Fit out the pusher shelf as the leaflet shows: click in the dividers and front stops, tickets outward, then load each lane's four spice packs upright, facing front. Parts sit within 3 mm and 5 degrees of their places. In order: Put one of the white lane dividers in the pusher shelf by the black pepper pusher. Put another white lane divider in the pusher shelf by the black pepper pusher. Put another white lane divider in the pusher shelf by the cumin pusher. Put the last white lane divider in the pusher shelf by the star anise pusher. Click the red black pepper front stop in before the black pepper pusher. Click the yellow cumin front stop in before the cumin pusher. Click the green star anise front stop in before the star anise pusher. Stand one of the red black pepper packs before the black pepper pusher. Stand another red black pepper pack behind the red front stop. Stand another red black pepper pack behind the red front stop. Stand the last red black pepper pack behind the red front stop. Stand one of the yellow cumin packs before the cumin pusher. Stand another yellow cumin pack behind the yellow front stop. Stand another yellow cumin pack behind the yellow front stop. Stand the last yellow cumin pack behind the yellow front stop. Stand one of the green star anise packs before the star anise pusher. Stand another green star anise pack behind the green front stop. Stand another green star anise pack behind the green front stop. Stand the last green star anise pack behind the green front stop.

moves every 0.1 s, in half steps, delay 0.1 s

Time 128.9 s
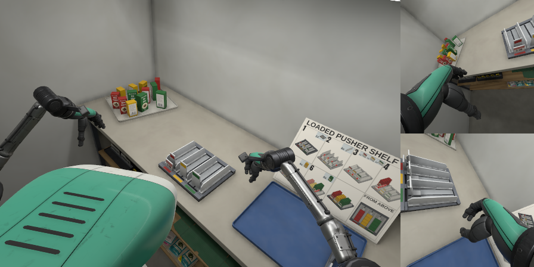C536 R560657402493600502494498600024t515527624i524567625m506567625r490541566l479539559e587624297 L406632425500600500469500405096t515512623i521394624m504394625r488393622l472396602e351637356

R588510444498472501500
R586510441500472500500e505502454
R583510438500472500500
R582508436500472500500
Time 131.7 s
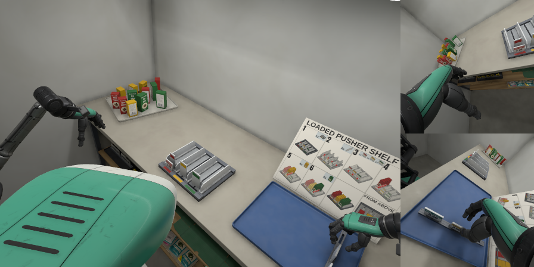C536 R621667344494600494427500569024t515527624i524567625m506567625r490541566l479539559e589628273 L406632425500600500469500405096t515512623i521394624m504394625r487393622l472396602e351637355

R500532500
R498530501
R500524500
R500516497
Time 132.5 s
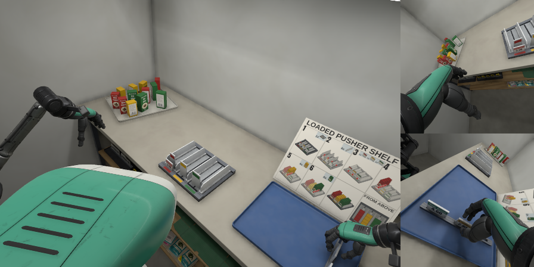C536 R621677344494600494427500568024t515527624i524567625m506567625r490541566l479539559e589629272 L406632425500600501469500405096t515512623i521394624m504394625r487393622l472396602e351637355

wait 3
Rt500505500i500495500m500495500
hold
Ri500495500m500495500
Rt500504500i500495500m500495500
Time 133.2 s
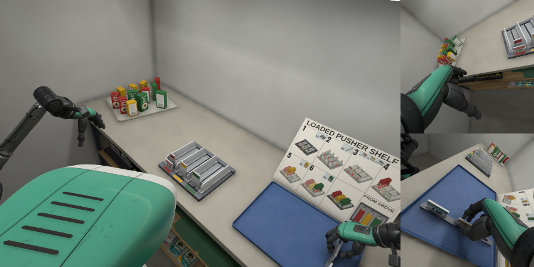C536 R621677344494600494427500568016t515531624i524562625m506563625r490541566l479539559e589629272 L406632425500600500469500405096t515512623i521394624m504394625r487393622l472396602e351637355

Rt500504500i500495500m500495500
Ri500495500m500495500
Rt500504500i500494500m500495500
Rt500504500i500494500m500495500
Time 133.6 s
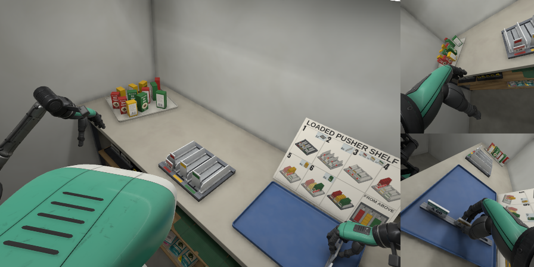C536 R621677344494600494427500568007t515535624i524557626m506557625r490541566l479539559e589629272 L406632425500600500469500405096t515512623i521394624m504394625r488393622l472396602e351637355

Rt500504500i500494500m500495500
Rt500502499i499498499m500499499
Rt501507497i499497498m500498498r500500499l500500499
Rt501512495i498496497m499496497r500500497l500500497
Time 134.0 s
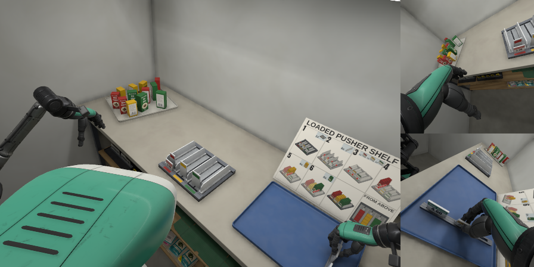C536 R621677344494600494427500568003t515536625i524553626m506554625r490541566l479539559e589629272 L406632425500600501469500405096t515512623i521394624m504394625r487393622l472396602e351637355

Rt501513495i499494497
Rm499495498r500500497
Rt501511497r500500497l501501498
Ri498494498l501501498
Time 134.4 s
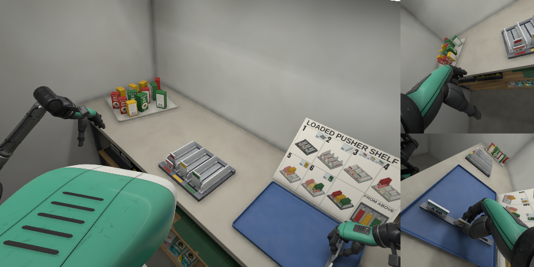C536 R621677344494600494427500568001t515538623i524553625m506554625r490541563l479539556e589629272 L406632425500600500469500405096t515512623i521394624m504394625r487393622l472396602e351637355

Rr500500497l501501498
Rl500500498
Rr500501497l500500498
hold
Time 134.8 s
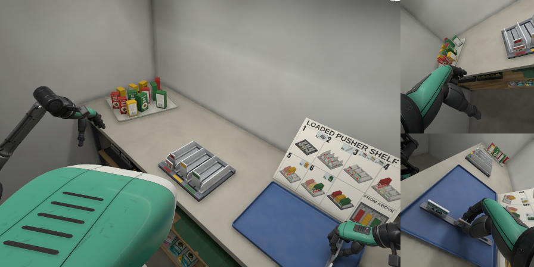C536 R621677344494600494427500568001t515538624i524554625m506554625r490541560l479540554e589629272 L406632425500600500469500405096t515512623i521394624m504394625r487393622l472396602e351637355

R500496500r500501497l500501498
R500492500
R500478500
R500460500r500501499l500501499
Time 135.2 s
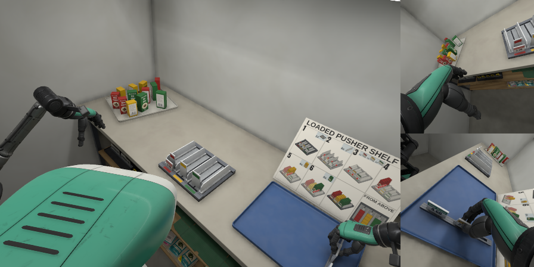C536 R621676344494600494427500568001t515538624i524554625m506554625r490542557l478541551e589629272 L406632425500600500469500405096t515512623i521394624m504394625r487393622l472396602e351637355

R500452500
R497454500
R500460500
R500470500
